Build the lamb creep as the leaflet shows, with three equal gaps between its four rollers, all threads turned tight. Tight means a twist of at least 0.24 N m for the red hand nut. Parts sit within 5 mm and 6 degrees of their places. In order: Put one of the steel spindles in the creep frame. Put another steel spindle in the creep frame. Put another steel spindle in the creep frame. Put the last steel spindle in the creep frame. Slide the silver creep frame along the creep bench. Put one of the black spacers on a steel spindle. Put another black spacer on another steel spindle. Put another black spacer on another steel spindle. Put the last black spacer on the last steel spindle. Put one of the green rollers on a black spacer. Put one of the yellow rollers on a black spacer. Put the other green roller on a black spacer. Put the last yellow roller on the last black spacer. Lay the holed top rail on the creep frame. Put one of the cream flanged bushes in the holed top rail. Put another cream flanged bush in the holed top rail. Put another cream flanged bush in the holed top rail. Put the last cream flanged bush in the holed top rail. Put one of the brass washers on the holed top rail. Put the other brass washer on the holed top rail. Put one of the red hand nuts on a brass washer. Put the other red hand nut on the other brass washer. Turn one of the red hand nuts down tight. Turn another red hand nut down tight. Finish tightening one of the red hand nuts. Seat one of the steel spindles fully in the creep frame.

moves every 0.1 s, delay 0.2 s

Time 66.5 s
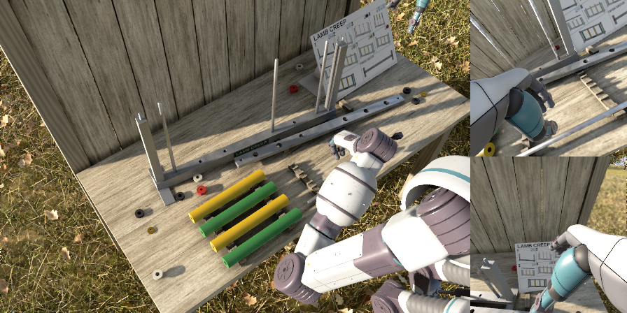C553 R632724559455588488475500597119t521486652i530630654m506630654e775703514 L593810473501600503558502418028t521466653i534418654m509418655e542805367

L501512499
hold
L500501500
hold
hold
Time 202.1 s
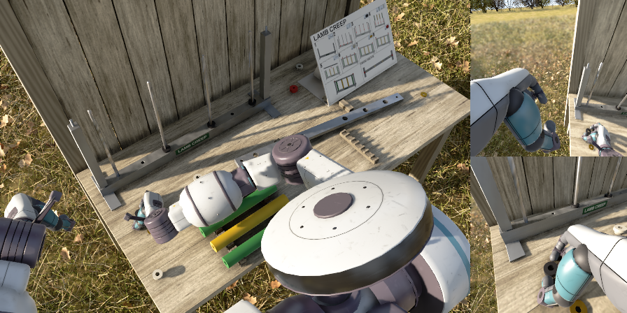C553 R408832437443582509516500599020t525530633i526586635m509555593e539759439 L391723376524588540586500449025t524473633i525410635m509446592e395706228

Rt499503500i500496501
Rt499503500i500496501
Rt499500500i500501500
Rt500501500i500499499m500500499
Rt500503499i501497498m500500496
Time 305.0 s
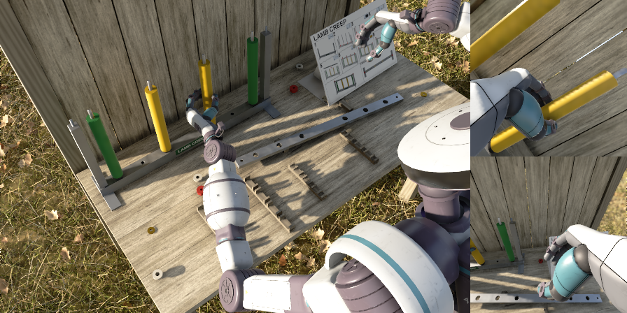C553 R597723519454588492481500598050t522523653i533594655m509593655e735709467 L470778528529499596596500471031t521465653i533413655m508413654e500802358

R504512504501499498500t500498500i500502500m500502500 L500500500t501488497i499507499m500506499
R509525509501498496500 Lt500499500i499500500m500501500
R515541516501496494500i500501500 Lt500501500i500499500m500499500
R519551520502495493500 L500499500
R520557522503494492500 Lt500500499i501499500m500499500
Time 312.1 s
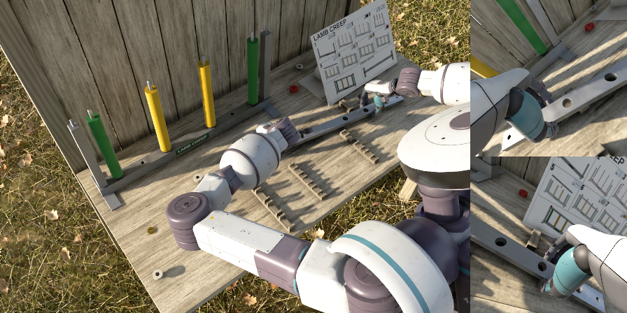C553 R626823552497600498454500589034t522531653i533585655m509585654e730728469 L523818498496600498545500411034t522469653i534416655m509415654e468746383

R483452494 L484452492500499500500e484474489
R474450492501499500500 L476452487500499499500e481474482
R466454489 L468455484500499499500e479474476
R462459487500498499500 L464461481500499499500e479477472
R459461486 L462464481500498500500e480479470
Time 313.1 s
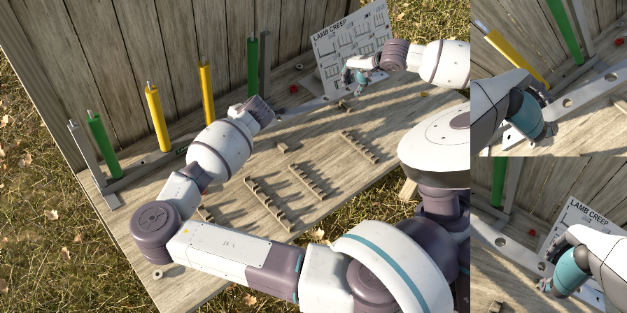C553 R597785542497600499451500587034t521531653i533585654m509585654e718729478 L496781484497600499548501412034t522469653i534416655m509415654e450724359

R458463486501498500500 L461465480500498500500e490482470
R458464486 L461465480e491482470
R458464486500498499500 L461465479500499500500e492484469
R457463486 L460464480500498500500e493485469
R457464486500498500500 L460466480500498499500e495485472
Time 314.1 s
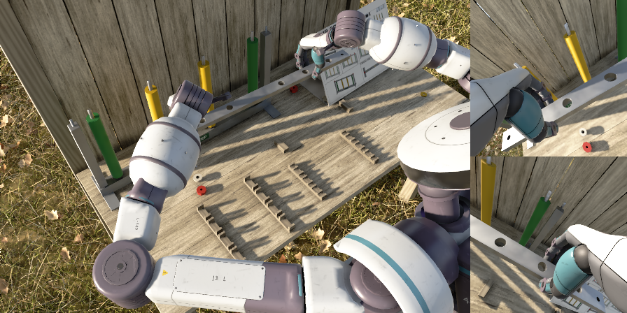C553 R552749528499600499445500584034t522531653i533585654m509585654e675730497 L455747465499600500553500415034t522469653i534416655m509415654e443708329

R451472502501498500500 L454474497500499500500e500491497
R451474505 L453474501500499500500e500493503
R450473509e448483504 L453474505501499500500e501491507
R450479510500499500500e447484502 L453480506500499500500e502493511
R449476513e448481499 L451479509501499501500e503491515
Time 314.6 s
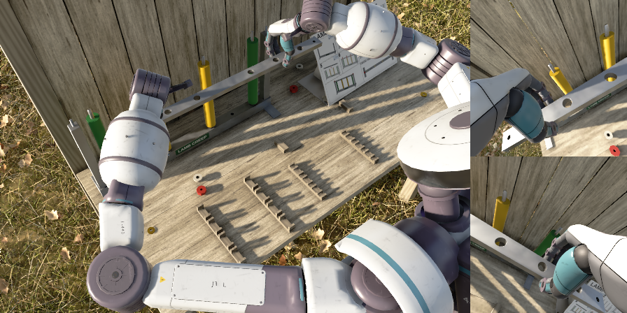C553 R526735529499600500444500583034t521531653i533585654m509585654e646724501 L431734464500600500555500416034t522469653i534416655m509415654e443704329

R454482512501499500500e453486496 L456484509500499501500
R462484512e462487495 L464485509
R473488509e473489496 L474487507501499501500
R483492505501499501500e483493497 L484491504
R491493503 L491493502
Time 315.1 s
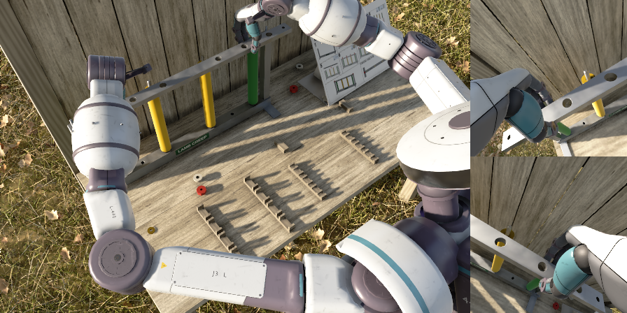C553 R501727535501600499443501582034t521531653i533585654m509585654e623716499 L407725468500600500557500418034t522469653i534416655m509415654e444700337

hold
hold
L501498499500500500500
hold
hold
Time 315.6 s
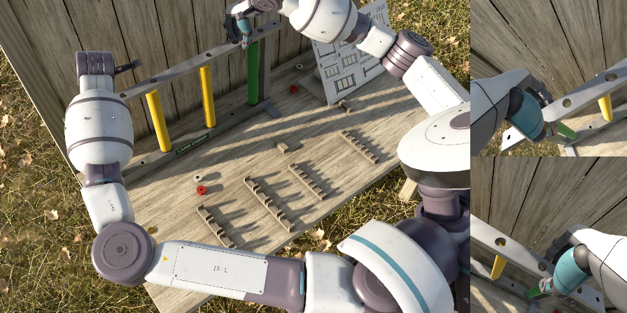C553 R499725536500600500442500581034t522531653i533585654m509585654e621715499 L405724469500600501557501418034t522469653i534416655m509415654e444700339

R496497506 L496498505
R491498514501500500500 L491499512
R487500519 L487501518
R486503519 L487504518
R490504514 L491505513
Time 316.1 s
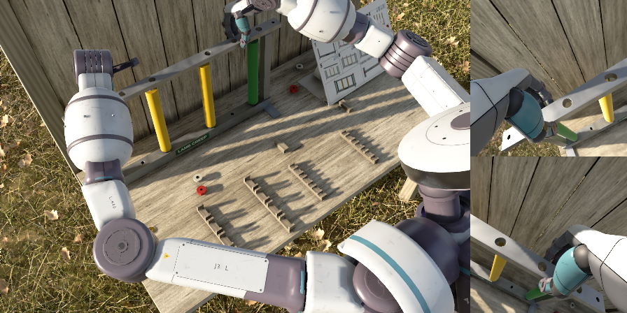C553 R496725539500600500442499581034t522531653i533585654m509585654e617714498 L402724473500600501557501418034t522469653i534416655m509415654e445700344

R495503508 L495504507
R500500502 L499500502501500501500
R501497499 L501497499
hold
hold
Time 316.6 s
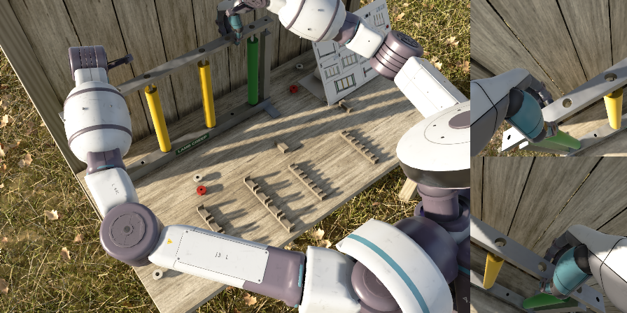C553 R492728545500600500442500581034t521531653i533585654m509585654e613714497 L398727478500600501557501418034t522469653i534416655m509415654e446701349

hold
hold
hold
R502496499 L502496498t504465488i497520494
hold
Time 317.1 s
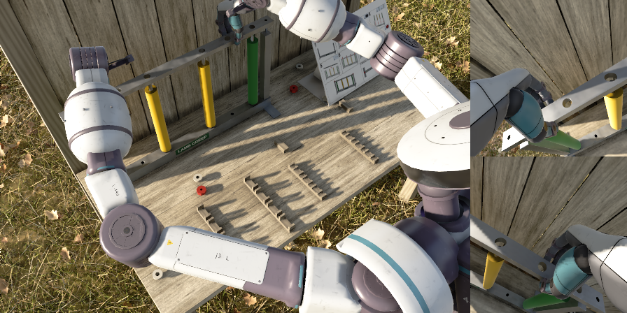C553 R492728545500600501442499581034t521531653i533585654m509585654e613714497 L398727478500600501557501418034t522469653i534416655m509415654e446701349

hold
R501497499
L500497499
R501498499 L500498499
R501500499 L500499500
R501502499 L500501500
R501502500 L501502500
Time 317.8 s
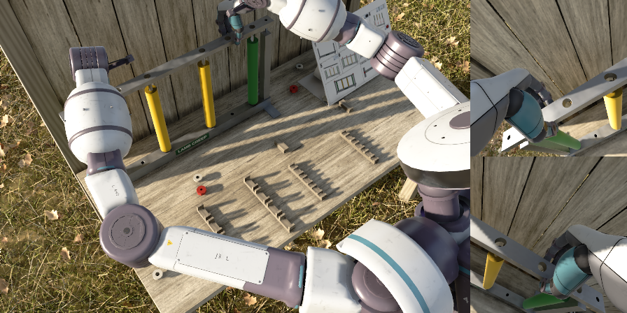C553 R492729545500600501442499581034t521531653i533585654m509585654e614714497 L398727478500600501557501418034t522469653i533416655m509415654e446701349

R501502500 L501502499
R501502499 L501502499
R501503498 L501502499
R501502499 L501503499
R501502499 L501503499
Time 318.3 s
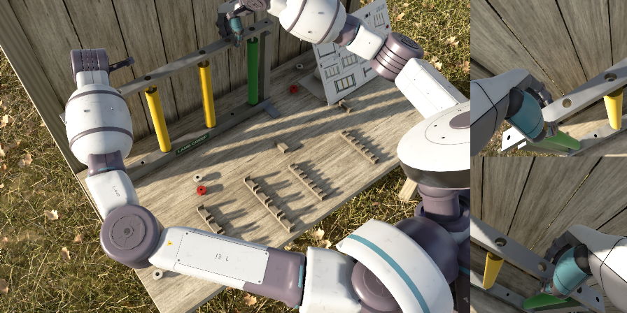C553 R492731545500600501442499581034t521531653i533585654m509585654e614716497 L398730478500600501557501418034t522469653i533416655m509415654e446702349

R501502499e504499501 L501503499
R501502499 L501502499e500499497
R502502499 L501502499
R501501499 L501501499
R501503499 L501503499
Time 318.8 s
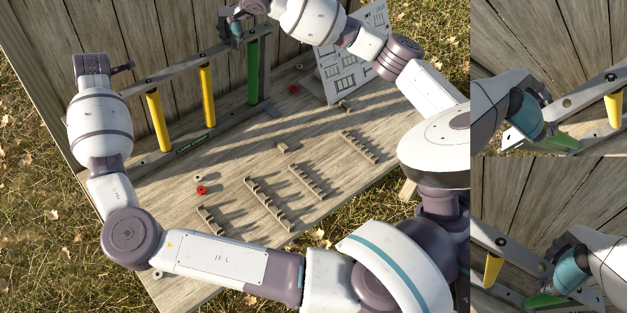C553 R492734545500600501442499581034t521531653i533585654m509585654e615716497 L398733478499600501557501418034t522469653i533416655m509415654e446703348

R501502500 L500503499
R501502499 L500502499
R501502499 L501502499
R501502499 L501501498
R501501499 L501501499
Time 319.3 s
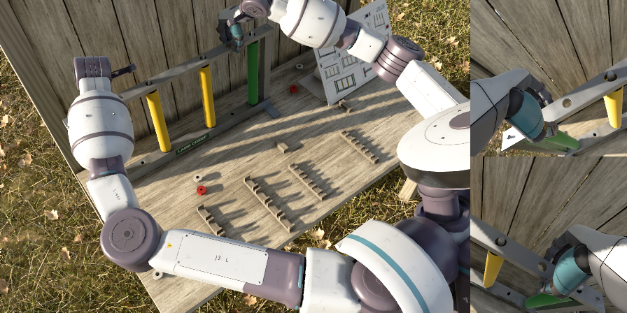C553 R492737545500600501442499581034t521531653i533585654m509585654e615718497 L398735478500600501557501418034t522469653i533416655m509415654e446704348

L500499499
hold
hold
R501501500t502518496i499491498m500491497 L500500499t502482496i499510498m500508498
Rt499500500i500499500m500499500 Lt500501500i500501500m500501500
R501500500t500499500i500501500m500501500 Li500499500m500499500
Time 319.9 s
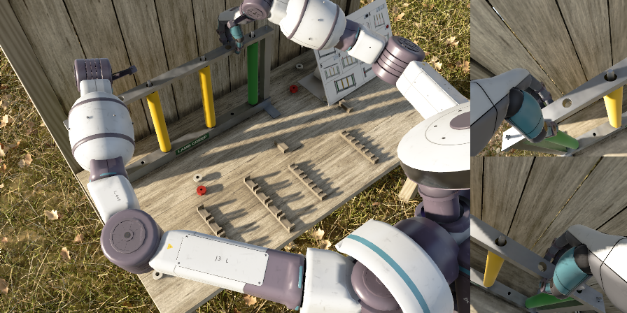C553 R492737545500600501442499581034t522531653i533585654m509585654e615719497 L398736478500600501557501418034t522470653i533415655m509415654e446705348

L500500500
Rt500500499i500501500m500501500 Lt500500499i500499500m500499500
Ri500501500m500501500 Li500499500m500499500
Rt500496500i500505500m500505500 Lt500504500i500495500m500495500
Rt500492500i500508500m500508500 Lt500508500i500492500m500492500
Ri500506500m500506500 Lt500507500i500494500
Rt500497500i500502500m500502500 Lt500503500i500498500m500497500
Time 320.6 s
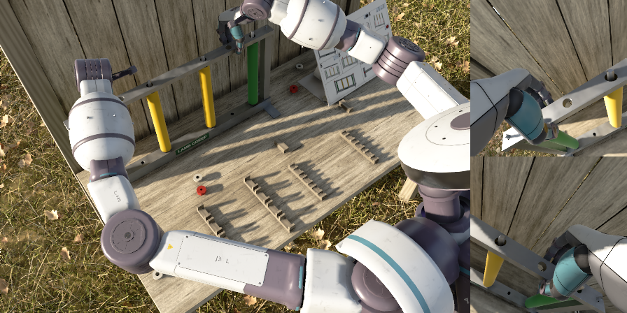C553 R493738545500600501442499581046t522525653i534591655m509591655e616719497 L398736478499600501557501418046t522475653i534409655m509409654e446705348

Lt500499500
Lm500501500
Rt500501500
hold
L500499500
hold
R500495500 L500495500
R500488500 L500489500
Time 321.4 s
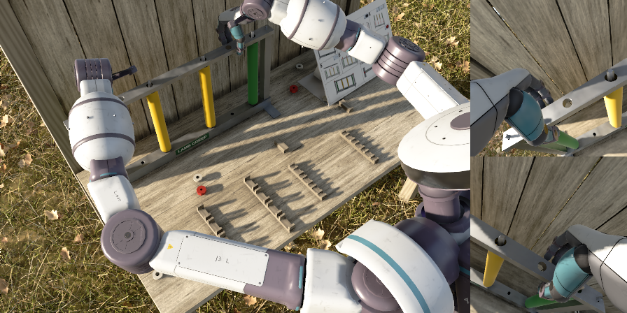C553 R493737545500600501442499581051t522522653i534593655m509593655e615719497 L398736478499600501557501418050t522478653i534407655m509407654e446705348

R500480500 L500481500
R500475499 L501475499
R503472499500500501500 L501473500
R508473498500501501500 L500476500e502488503
R523479495499503503500 L500482500e501487504
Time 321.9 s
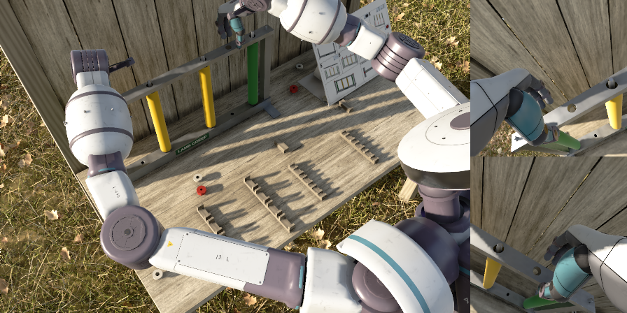C553 R493726544499600501442499581051t522522653i534593655m509593655e614714497 L398725478500600501557501418050t522478653i534407655m509407654e446701349

R543487490498505505500e546507510 L501486500
R559497487496507507500e563516511 L501491500
R565500485496507508500e569518508
R566502484496507508500 L501499500
R564502484495507507500
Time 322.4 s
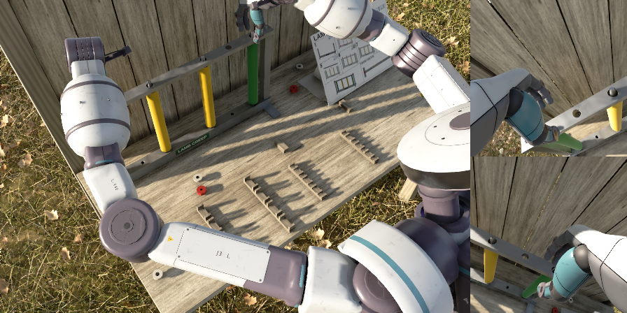C553 R514722540489599498450496586051t522522653i534593655m509593655e638718502 L399720478499600501557501418050t522478653i534407655m509407654e447697350

R563502484495507507500
R564502483495507507500
R565502483495507507500e570507487
R565502484495507507500
R565502484495507507500
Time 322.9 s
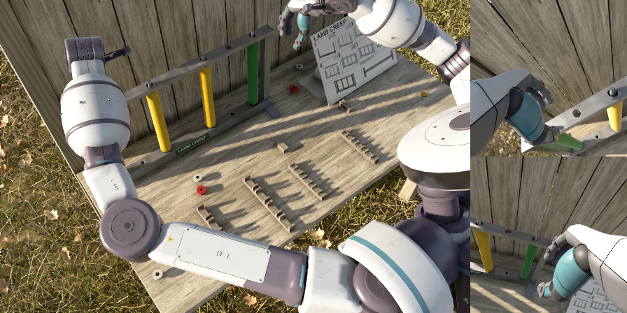C553 R550722531473596494463496593051t522522653i534593655m509593655e673726499 L399720478500600501557501418050t522478653i534407655m509407654e447697350

R564502484496507507500
R563502484496507507500
R562502484495507507500e576483461
R558502485495506507500
R549501487496505506500
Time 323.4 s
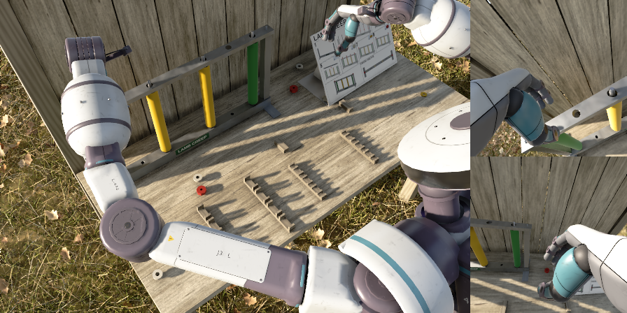C553 R582723523459591492476498597051t522522653i534593655m509593655e711723484 L399720478500600501557501418050t522478653i534407655m509407654e447697350

R537502490497504504500
R525501493498503503500
R515501496
L499501501
hold
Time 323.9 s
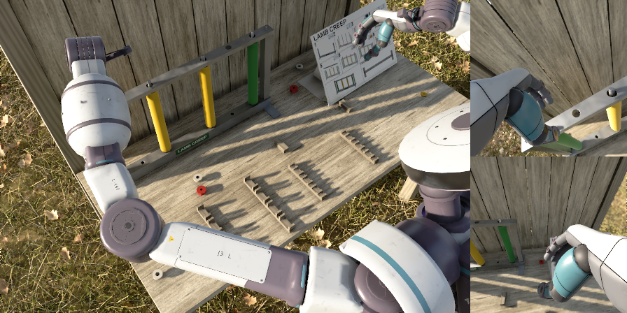C553 R596723519453588492481499598051t522522653i534593655m509593655e734712468 L399720478499600501557501418050t522478653i534407655m509407654e447697350

hold
hold
hold
hold
R500501501
hold
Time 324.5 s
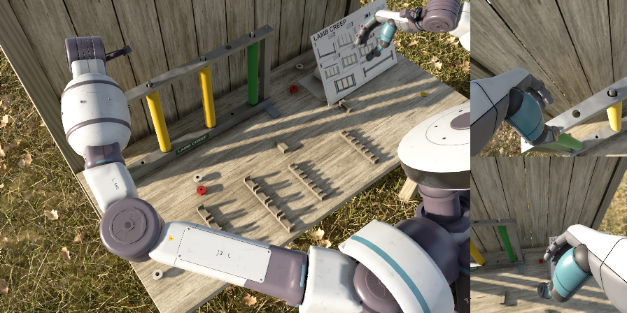C553 R597723519454588491481500598051t522522653i534593655m509593655e734711467 L399720478499600501557501418050t522478653i534407655m509407654e447697350

hold
hold
L499500500
Lt500503501i499495501m500504498
Lt499513502i496484502m498520487
Lt499526501i494472500m498534466
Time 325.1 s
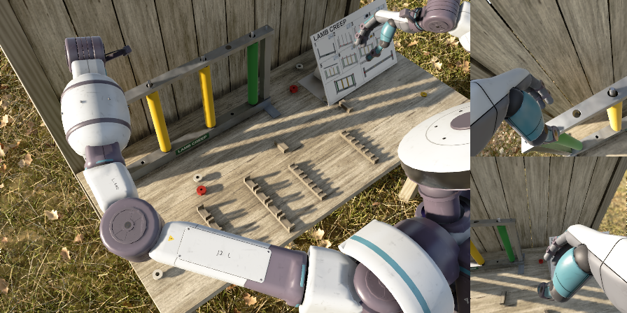C553 R597723520454588491481500598051t522522653i534593655m509593655e734711467 L398720478499600501557501418052t521479653i533404656m509409653e447697350

Lt500530498i493470497m500531453
Lt501524497i493480496m501518459
Li494491497m501506473
hold
Lm500501493
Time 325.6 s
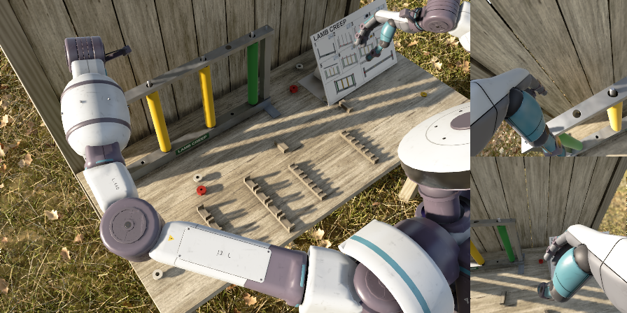C553 R597723520454588491481500598051t522522653i534593655m509593655e734711467 L398720478499600501557501418084t522513652i524371653m508445600e447697350

hold
hold
L502508489500503500500t499493501i499509502
L505516477500506500500t499490501i499513502
L507527461500509500500t500487501i500515501
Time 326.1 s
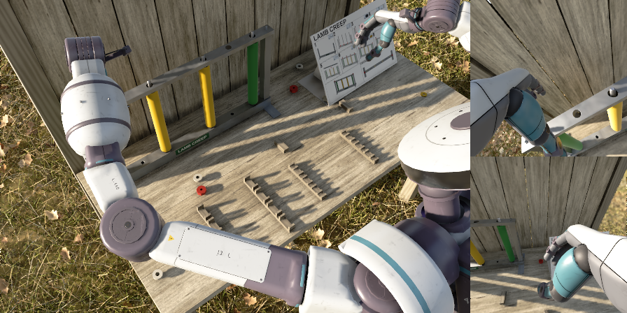C553 R597724520453588491481500598051t522522653i534593655m509593655e734711467 L399721477499600501556501417083t522512652i522373653m508446593e446698349

L509532451500511500500t500489500i500512500
L509539445500512499500t500489500i500511500
L510539446500513499500t500489500i500510497e497517438
L510546446498513498500t500490499i501516493e501515439
L509559445495512497500t501490493i502523497e504516444
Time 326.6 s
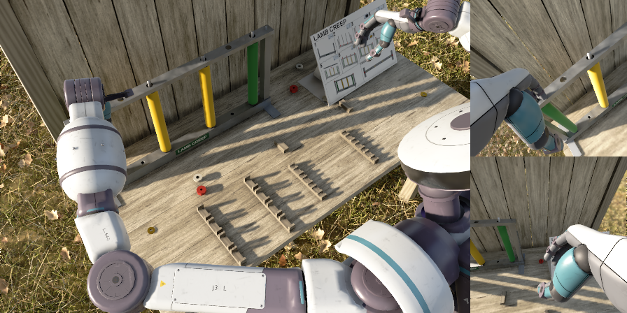C553 R597723519453588491481500598051t522522653i534593655m509593655e734711467 L405736451497600505537505407056t521492653i520385652m508446593e443707320

L507550450497512497500t502488485i502509493
L508545451498512498500t502490482i502506489
L511545451499512499500t502494488i503509488
L511546452500511499500t501495494i502504492
L509548454500511499500t500495498i501504497
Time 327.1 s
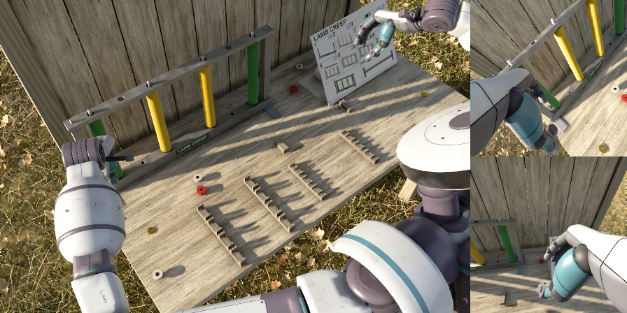C553 R597724520453588491481500598051t522522653i534593655m509593655e734711467 L409761428499600501519502402030t524477636i524407638m508446593e447714293

R499500500 L507551456499511499500t500497498
L507552458499510499500t500499499i500503499
L508552459499510499500t500499500
L508552459500510499500t500501500i500503499
L508553459500509499500t500499500i500500501
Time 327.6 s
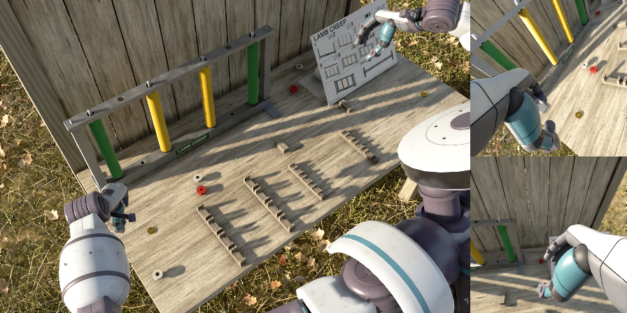C553 R597723520453588491481500598051t522522653i534593655m509593655e734711467 L414790403500600501498501400024t524473633i525411635m508446593e453716275

L508553460500509500500i500500501
L508551462500509500500i500499500
L512543469499507500500
L515534478499504499500
L516523489
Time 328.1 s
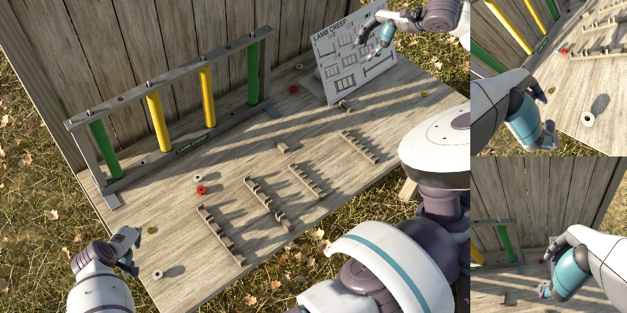C553 R597723520453588491481500598051t522522653i534593655m509593655e734711467 L418813386500600501485501401023t524472633i525412635m508446593e457716266

L513514495500501500500
L508506498
hold
hold
hold
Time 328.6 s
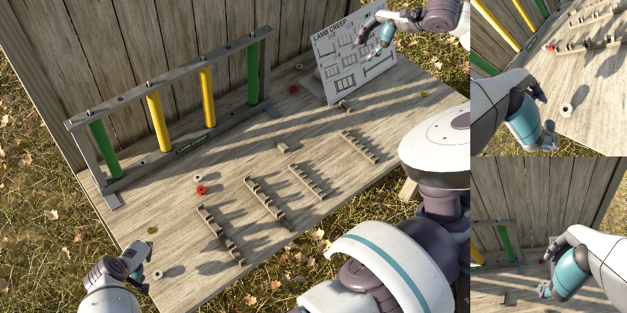C553 R597723520454588491481500598051t522522653i534593655m509593655e734711467 L423820382500600501483501402023t524472633i525411635m508446593e458716265

L507505500
L514511499
L518516498
L517517497
L513516498
L506512499
